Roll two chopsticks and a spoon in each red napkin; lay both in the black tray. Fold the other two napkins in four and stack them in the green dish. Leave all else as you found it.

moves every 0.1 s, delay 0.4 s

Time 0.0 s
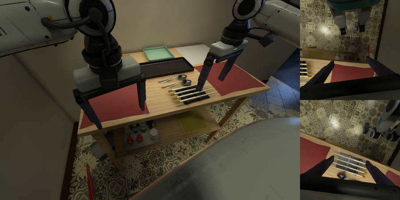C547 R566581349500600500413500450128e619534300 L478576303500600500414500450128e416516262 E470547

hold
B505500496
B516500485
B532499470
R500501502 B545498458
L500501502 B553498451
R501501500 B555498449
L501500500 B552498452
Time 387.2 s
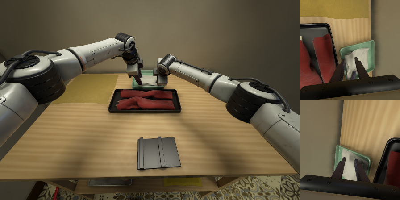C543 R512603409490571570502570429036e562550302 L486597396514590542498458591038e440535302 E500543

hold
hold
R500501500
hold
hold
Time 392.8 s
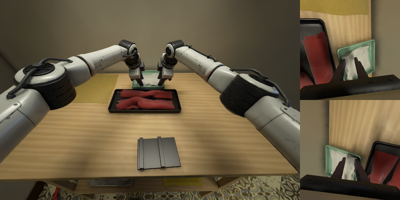C543 R514602401484588544502545411036e556545302 L487602400514588545498455589035e445539302 E500543

hold
hold
R500501500 L500501500501500500500
R500501500501500501500
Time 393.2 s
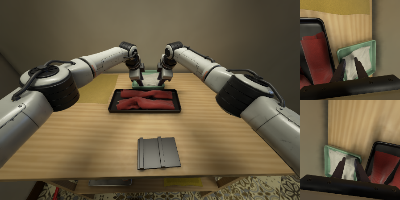C543 R514604401485588544502545411036e554545302 L487604400514588545498455589035e446540302 E500543

R500501500 L500501501501500500500
L501501501501500500500
R500501501501500500500 L500501501501500500500
R499500502502500500500 L499500502501500500500
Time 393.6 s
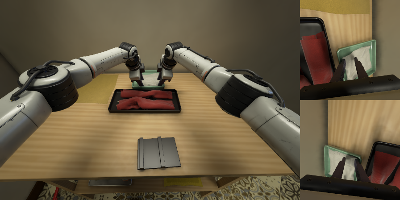C543 R514604401484588544502545411036e554545302 L487604400514588546498454589035e446540302 E500543

R500500503502500500500 L500499504502500500500
R500499505503500500500 L501499506503500500500
R500499505503500500500 L500500507504500500500
R500499505503500500500 L500500507503500500500
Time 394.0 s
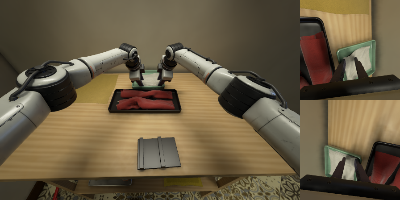C543 R514604401484587546502547412036e557547302 L487604401514587547498453588035e445540302 E500543

R500499504503500500500 L500499505502500500500
L501499503502500500500
R500499501 L499498501
R499497500 L499496500500500500500
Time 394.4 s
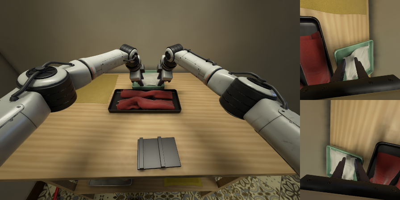C543 R514604403484585550502551414036e557547302 L487604404514585551498449586035e445541302 E500543

R499493498 L500494498499500500500
R501491496499500500500 L501492496498500500500
R501491495497500500500 L500491494498500500500
R500492494497500500500 L500492493497500500500
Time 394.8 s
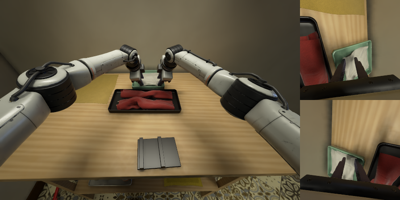C543 R514604404484584551502552415036e558548302 L487604404514584552498447585035e444541302 E500543

R499494492496500500500 L499494491496500500500
R501496493496500500500 L501495491496500500500
R500497494497500500500 L500497493497500500500
R500498496 L500499495
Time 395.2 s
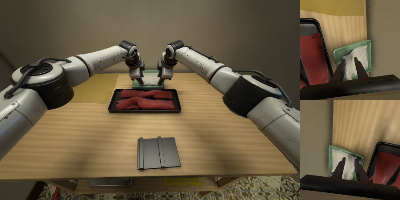C543 R514600402484586549502550413036e559546302 L487600402514586550498450587035e443538302 E500543

L500500497499500500500
hold
hold
hold
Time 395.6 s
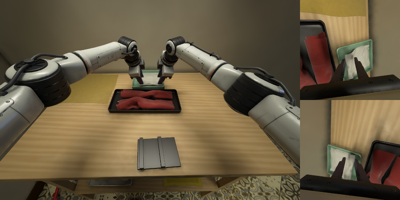C543 R514598399484588545502546411036e559545302 L487598399514588546498454589035e442537302 E500543

R500501501 L500501502
R500502502 L500502503501500500500
R500504505501500500500 L500503505502500500500
R499505507503500500500 L499504508503500500500
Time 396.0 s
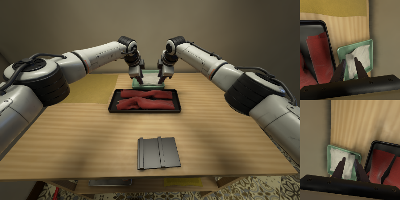C543 R514598399484588545502546411036e559544302 L487598399514588545498454589035e442536302 E500543

R499506507503500500500 L500506509503500500500
R500507507503500500500 L500506509503500500500
R500508505503500500500 L499507506503500500500
R500508503504500500500 L500508504503500500500
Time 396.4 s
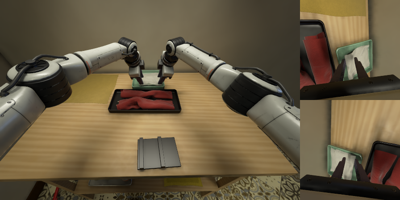C543 R514600401484587547502547412036e558545302 L487600401514587548498452588035e443538302 E500543

R501506502e508504499 L500507502503500500500
R500504501502500500500e505499501 L501504501
R500501501e503498500 L499502501501500500500
R500500502501500500500e501501499 L500501502501500500500
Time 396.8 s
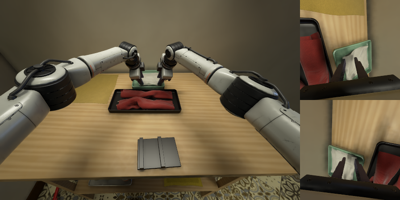C543 R514603403484585551502552414036e559548302 L487603404514585551498448586035e444540302 E500543

R500499503502500500500 L500500503502500500500
R499500504503500500500 L500499504503500500500
R500499505503500500500 L500499504504500500500
R500499505503500500500 L500499504504500500500
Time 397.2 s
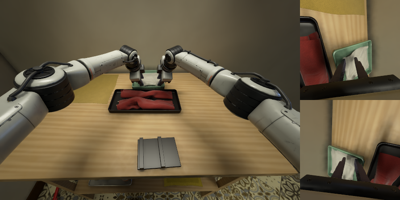C543 R514604404484584553502554416036e560548302 L487604404514583553498446584035e443541302 E500543

R500499505504500500500 L500499505503500500500
R500500505504500500500 L500499505503500500500
R500500505503500500500 L500500504503500500500
R500500504503500500500 L499500504503500500500
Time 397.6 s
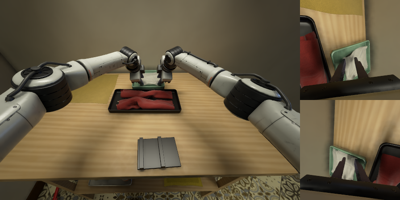C543 R514603406484581556502557418036e561548302 L487604406514581558498442581035e441541302 E500543

R500500503 L500500504503500500500
R501500502502500500500
L500500501
hold
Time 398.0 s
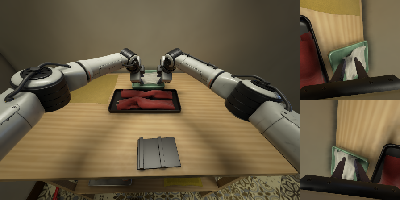C543 R514603408484578560502561421036e561549302 L487603408514578561498439579035e441541302 E500543

hold
hold
R500500499499500500500 L500500499
R500500498498500500500 L500500497499500500500
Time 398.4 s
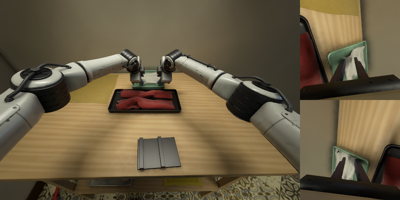C543 R514603409484577562502563422036e563550302 L487603409514577562498437578035e440541302 E500543

R499500496497500500500 L500500495497500500500
R500501494496500500500 L501500494496500500500
R500501493496500500500 L501500493496500500500
R500501492496500500500 L500501492496500500500
R500500492496500500500 L499501492496500500500
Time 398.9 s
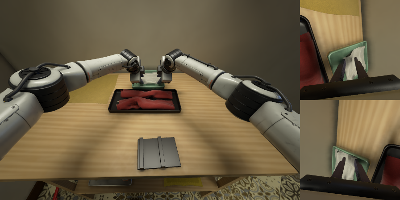C543 R514603408484579560502561421036e562549302 L487603408514578561498439579035e440541302 E500543

R500500493496500500500 L500501493496500500500
R500500495497500500500 L500501494496500500500
R500500497498500500500 L501500496
R501495498498500501500 L500497498499500500500
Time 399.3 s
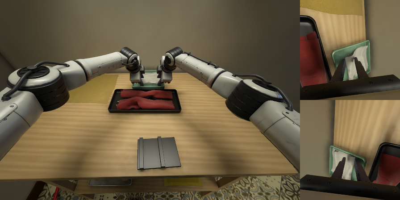C543 R514604404484582555502556417036e562549302 L487604404514582556498444583035e440540302 E500543

R501490498497500501500 L499494499499499500500
R501483497496500500500 L499488499498499500500
R500479495496500500500 L499485498497500500500
R500481493497505500500 L498484497497500500500
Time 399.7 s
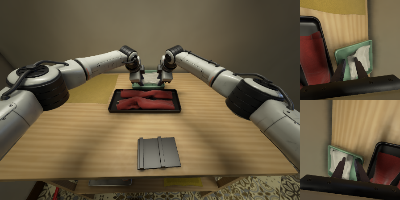C543 R514603403483584552501553415036e562548302 L487603402514584553498447585035e440540302 E500543

R501487492498511500503 L496484495497500500500
R500492492498513501500 L494486493496500500500
R499495491498514502500 L491489491496500500500
R499497491499514501500 L490491488497500500500
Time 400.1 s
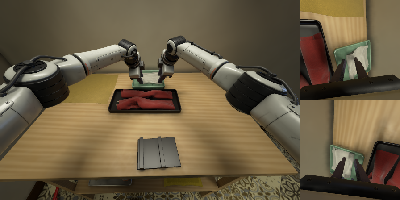C543 R514595401485587548499548412036e560543302 L487598402514586550498450587035e441537302 E500543

R498497491499514501500 L488493486497500500500
R498498492499513502500 L487494486496500500500
R497499494499513503500 L488494486496500500500
R496500496500513505500e497497501 L488494486496500500500
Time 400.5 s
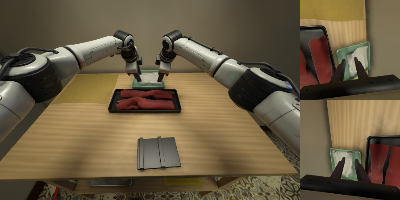C543 R514592397493587548480546414039e561542302 L483592398514588546498454589035e436533302 E500543

R495500498500512507503 L487494486496500500500
R496500500500512507500 L488493486496500500500
R495501501501512507500 L488494485496500500500
R494500501501511507500 L488494486496500500500
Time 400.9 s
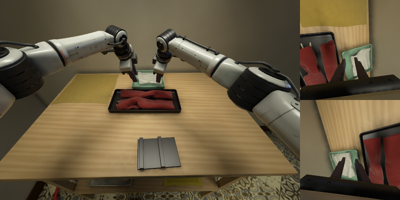C543 R513592394498588548463544418039e560541302 L478590392514590542498458591035e430531301 E500543

R495500501501511507500 L487494486496500499500
R495501501501512507500 L488494486496501500500
R495501501501512507500 L488494486497500500500
R495500501500512507500 L489494485497500500500
